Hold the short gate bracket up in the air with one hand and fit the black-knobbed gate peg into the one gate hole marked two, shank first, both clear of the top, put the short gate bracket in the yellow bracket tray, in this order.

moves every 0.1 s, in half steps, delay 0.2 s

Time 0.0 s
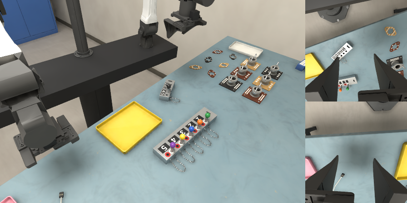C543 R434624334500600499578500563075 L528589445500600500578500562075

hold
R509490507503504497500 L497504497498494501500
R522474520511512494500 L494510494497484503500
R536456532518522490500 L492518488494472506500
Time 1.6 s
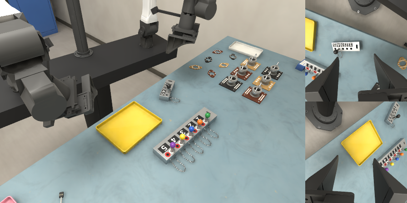C543 R460594355529587541594467503075 L522602435488598483513519597075

R543480527534528501500 L494518483494460515500
R540486524535526503500 L496518482494460515500
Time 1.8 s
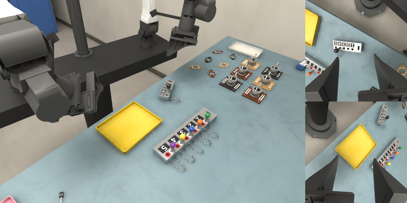C543 R464592358533582547594467491075 L522604433486597479499521598075

R539492522535524505500 L497518484494460515500
R539498520535524505500 L499516485495460517500
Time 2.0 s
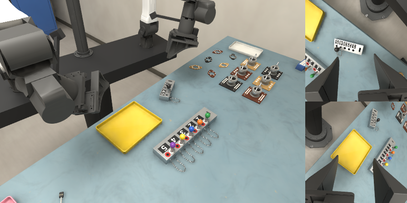C543 R468590361537576553593469479075 L521605432485596476486522597075

R538502519535524505500 L499514485495460517500
R538506517538522506500 L499514485496460518500
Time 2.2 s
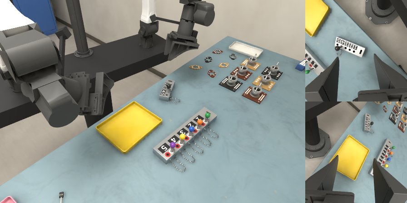C543 R472590362540571558591474469075 L521607430483595473472522593075

R537510515538522506500 L502514487496462518500
R536514511536520507500 L502514487496462518500
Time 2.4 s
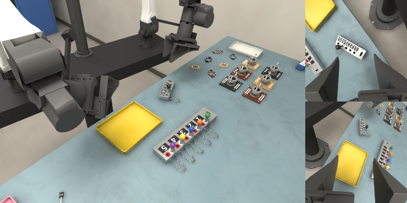C543 R475590364544564563589480459075 L521608429482593469459521589075

R533516510534518507500 L501514489496462518500
R528514507530516508500 L501514491496462520500
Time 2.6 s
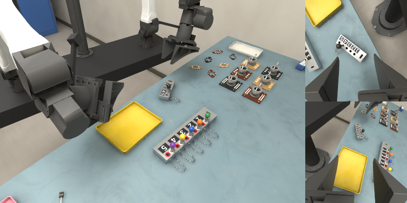C543 R478591365547557567586487451075 L521610428480592466447520583075

R521512505525514506500 L503512490498462520500
R514508504516508503500 L504512492498462520500
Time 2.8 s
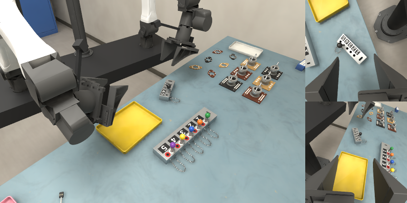C543 R481593366549551570584495446075 L521611427479590462436517575075

R507504502509504501500 L502512493497464522500
L502514495497464522500
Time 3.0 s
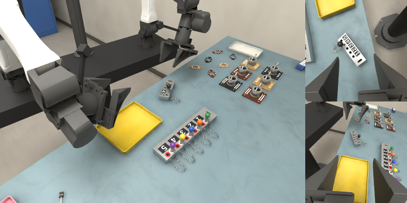C543 R483594366551548572582499443075 L522612426478589459427513567075

L503514497496466520500
L504522499498472518500
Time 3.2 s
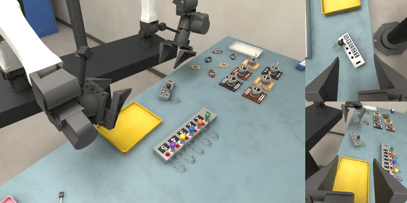C543 R483594366551547572582500442075 L522614426477587456419507558075

L501536497498480513500
L501534497498488507500
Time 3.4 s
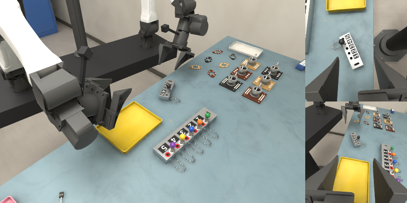C543 R483594366551547572582500442075 L522615426476585453413503549075

L500520500
hold
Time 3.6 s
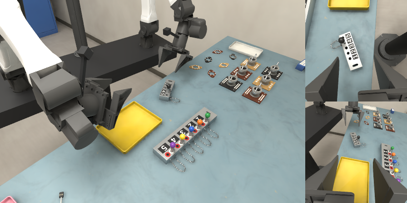C543 R483594366551547572582500442075 L522619426476584451411500545075

hold
L502504499501498502500
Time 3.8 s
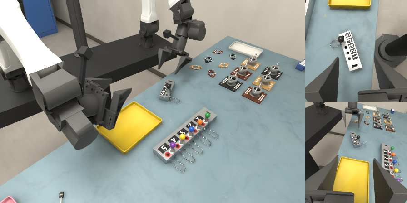C543 R483594366551547572582500442075 L522620426476584451411501545075

L508522497501496504500
L513542495502492506500
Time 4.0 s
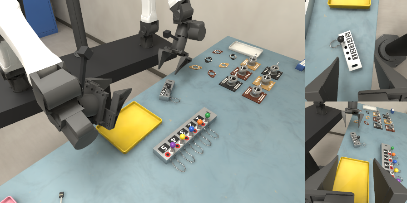C543 R483594366551547572582500442075 L522620426476584451410500544075

L517556494502490506500
L519560493500488506500
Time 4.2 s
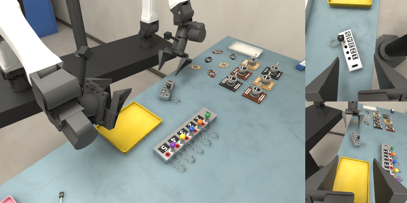C543 R483594366551547572582500442075 L524624425476584451410499543075

L513556495
L506548498
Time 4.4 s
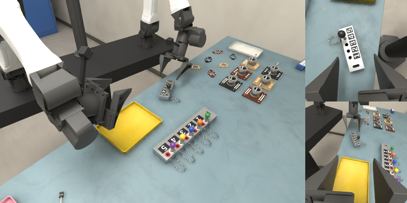C543 R483594366551547572582500442075 L525629425476584451408497539075

L502538499501498502500
L500530500
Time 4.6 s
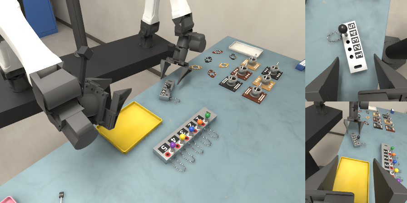C543 R483594366551547572582500442075 L526634424476583450408496538075

L500520500
hold
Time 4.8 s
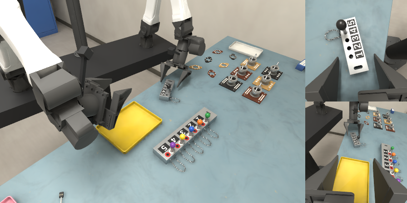C543 R483594366551547572582500442075 L526637424476584451407496538075

hold
hold
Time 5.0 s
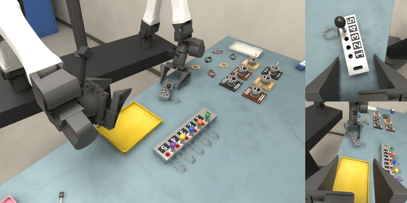C543 R483594366551547572582500442075 L526638424476584450407496537075

L500502500500500500469
L501504502500500500460
L501504502500500500460
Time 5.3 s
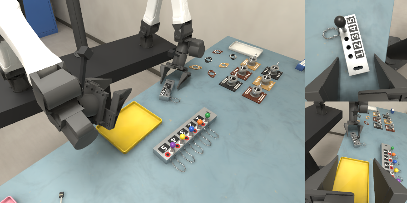C543 R483594366551547572582500442075 L526638424476584451407496538075

L500502500500500500460
L500500500500498500490
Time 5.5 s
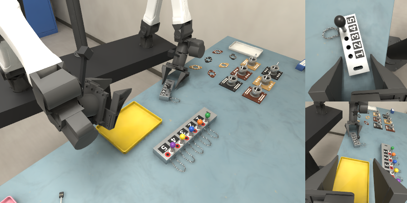C543 R483594366551547572582500442075 L526639425476584450407496537042

L501500502500498500490
L501502502500500500490
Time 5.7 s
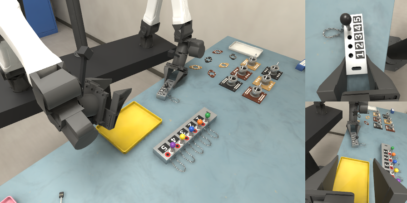C543 R483594366551547572582500442075 L526639424476583450407496538040

hold
hold
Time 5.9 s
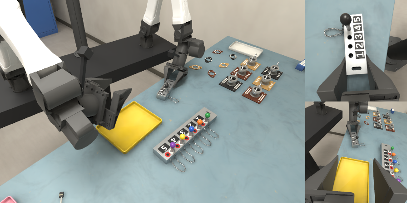C543 R483594366551547572582500442075 L526639425476583450407496537040

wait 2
L500468500
L499434496
L485412476496510501500
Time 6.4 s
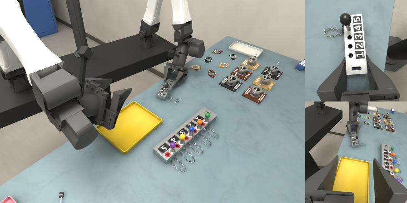C543 R483594366551547572582500442075 L526639425476584450407496537040

L469412447494520502500
L451432420494532502500
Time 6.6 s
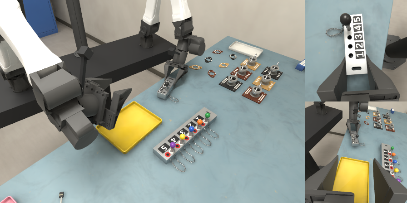C543 R483594366551547572582500442075 L526632425477585453407496537040

R503502501500500500485 L438452401492540503500
R506510506 L431464393491544503500
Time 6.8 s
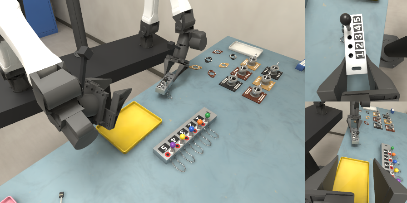C543 R483594366551547572582500442075 L523626420474585455410495544040

R510520511 L429468393493546505500
R512526517 L432468396493544505500
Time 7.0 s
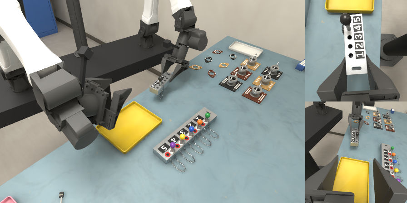C543 R483594367551547572582500442061 L518623411468585459417496556040

R513530519 L434468400494542506500
R512526517 L441470417494534506500
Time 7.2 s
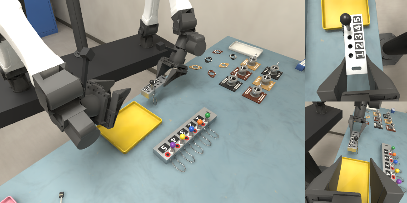C543 R484596368551547572582500443060 L512621402463586464426496567040

R509518514 L452474436494526506500
R505508509 L470480462494516506500
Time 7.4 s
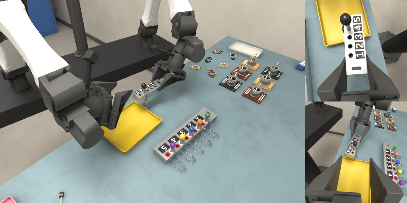C543 R485599370551547572582500442060 L506619393459586469435496576040

R503504503 L482484479
hold
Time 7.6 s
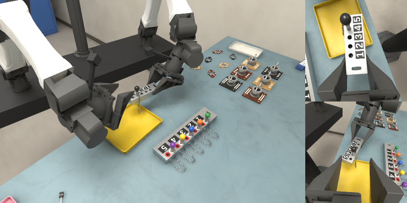C543 R486601371551547572582500442060 L503618389457586472440496580040

hold
hold
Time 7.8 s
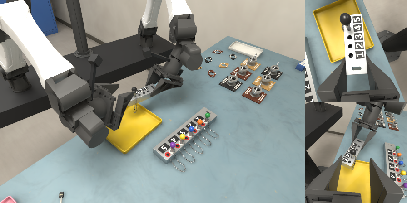C543 R486601371551547572582500442060 L503618388457586472441496581040

hold
hold
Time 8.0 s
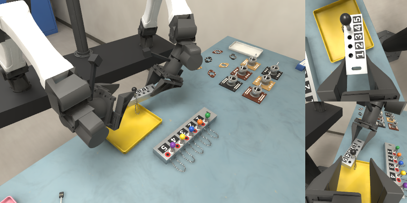C543 R486601371551547572582500442060 L503618388457586472441496581040

R501502504502500499479
R510512516503498501500
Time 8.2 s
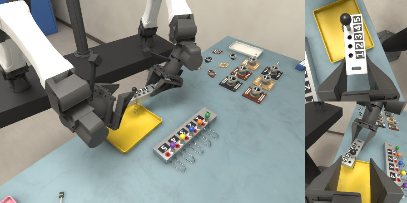C543 R486601371551547572582500442060 L503618388457586472441496581040

R516526528504496505500
R521532537506494506500
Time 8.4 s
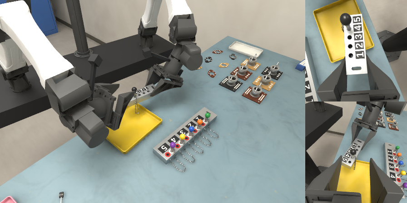C543 R486601371551547572582500443045 L503618388457586472441496581040

R524532538
R523526535503498503500
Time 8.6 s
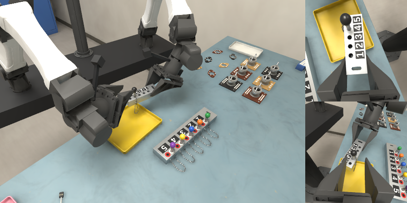C543 R488604374549547574583502444039 L503618388457586472441496581040

R519520530
R513516525503498501500
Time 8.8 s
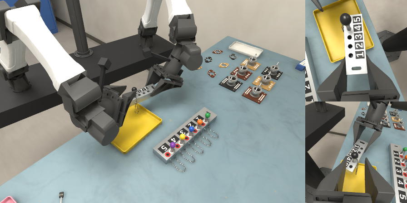C543 R490607378547547575583504445039 L503618388457586472441496581040

R512514521
hold
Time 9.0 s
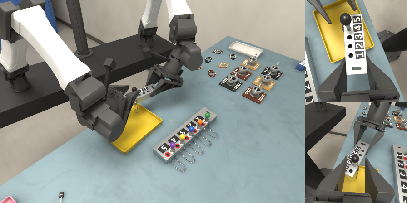C543 R492609381547547575584505445039 L503618388457586472441496581040

R504502505
hold
